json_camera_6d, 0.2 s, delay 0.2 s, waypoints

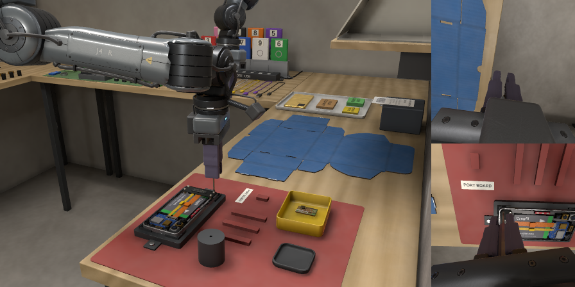R -4 52 813, 2 93 37, -24 37 -90, 12. L 27 -140 1151, -5 97 23, -90 -15 42, 10. Base. Camera 426, -2 -93 -37
{"right": {"position": [-0.004, 0.052, 0.813], "rotation": [0.972, 0.067, -0.227, -0.235, 0.368, -0.900], "gripper": 0.012}, "left": {"position": [0.027, -0.140, 1.151], "rotation": [-0.440, 0.180, -0.880, -0.896, -0.146, 0.419], "gripper": 0.010}, "base": [0.000, 0.000, 0.000]}

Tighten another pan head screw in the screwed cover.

{"right": {"position": [-0.004, 0.055, 0.814], "rotation": [0.971, 0.067, -0.228, -0.236, 0.367, -0.900], "gripper": 0.000}, "left": {"position": [0.027, -0.140, 1.151], "rotation": [-0.442, 0.164, -0.882, -0.895, -0.143, 0.422], "gripper": 0.010}, "base": [0.000, -0.001, 0.000]}
